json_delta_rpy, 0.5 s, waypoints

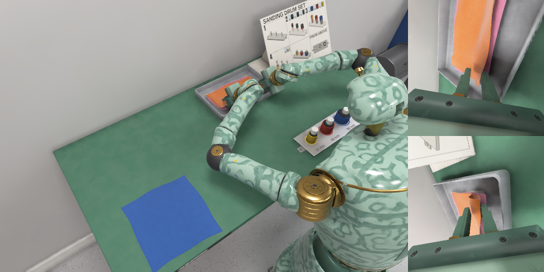R 704 -100 39, 64 0 -77, -77 0 -64, 22. L 706 93 39, 64 -1 -77, -77 0 -64, 22. Base. Camera -26 740 958, 53 -38 -76, -58 -81 0

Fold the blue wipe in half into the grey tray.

{"right": {"position": {"x": -49.0, "y": 0.1, "z": 46.2}, "rotation": {"roll": -0.2, "pitch": 9.1, "yaw": 0.0}}, "left": {"position": {"x": -49.9, "y": -0.1, "z": 47.5}, "rotation": {"roll": 0.4, "pitch": 9.2, "yaw": 0.0}}, "base": {"forward": 0.0, "left": -0.1, "turn_left": 0.0}}
